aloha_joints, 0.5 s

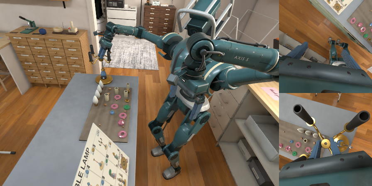R joints 89 75 -72 103 -96 81 21, 504 -395 266, 46 5 -89, 12 -99 0, 29. L joints -8 129 29 100 132 -98 26, 370 348 402, 0 0 -100, 0 -100 0, 110. Torso joints 443. Base. Camera 688 653 763, -34 -71 -62, -92 40 5
[-0.146, 2.255, 0.501, 1.740, 2.295, -1.702, 0.450, 1.00, 1.559, 1.317, -1.259, 1.802, -1.677, 1.415, 0.367, 0.27, 0.443, 0.000, 0.000, 0.000]

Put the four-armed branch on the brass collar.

[-0.145, 2.253, 0.500, 1.742, 2.294, -1.702, 0.450, 1.00, 1.588, 1.468, -1.208, 1.824, -1.691, 1.517, 0.464, 0.01, 0.444, 0.000, 0.000, 0.000]
